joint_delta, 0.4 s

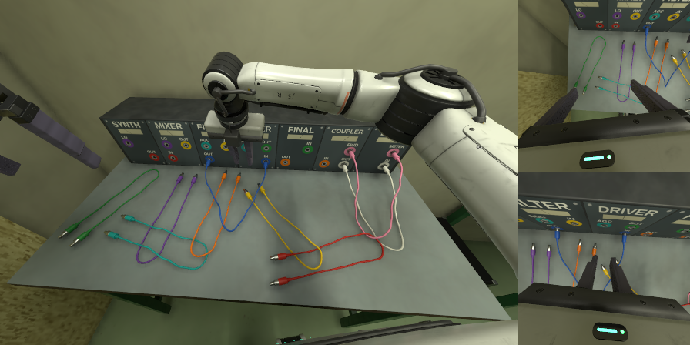R joints 97 9 -90 79 -100 92 -95, 551 -18 126, 28 -9 -96, -28 -96 1, 30. L joints 102 68 -67 113 96 -107 46, 431 331 260, 29 0 -96, 0 -100 0, 128. Torso joints 358. Base. Head -8 45. Camera 150 -11 469, 70 -9 -71, -13 -99 0

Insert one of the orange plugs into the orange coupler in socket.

R434438458397450424484500 L500500500500501500500500
